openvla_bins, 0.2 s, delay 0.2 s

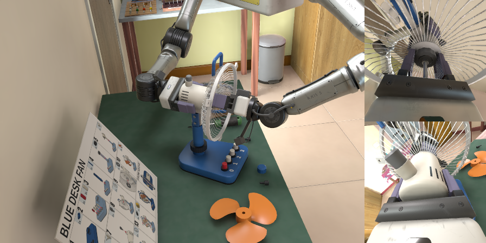R 42 -71 1136, 90 23 -37, -40 78 -48, 69. L 102 -62 1103, -90 -24 37, -37 -6 -93, 45. Base. Camera 812, -9 -83 -55

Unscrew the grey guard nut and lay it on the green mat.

128 128 128 128 128 128 161 128 128 128 205 149 97 95 128 128 128
